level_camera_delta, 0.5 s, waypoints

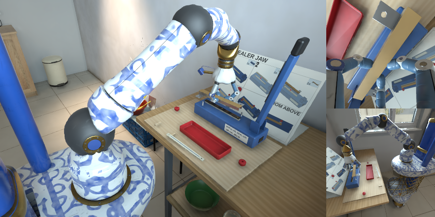R 234 464 795, 0 100 1, 76 0 65, 29, tips 0 -24 132, 18 11 132, -19 12 131. Base. Camera 1355, 0 54 84, 100 1 0

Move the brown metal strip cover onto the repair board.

R399497492499464500485t500502499i499497499m501499500 B500500500
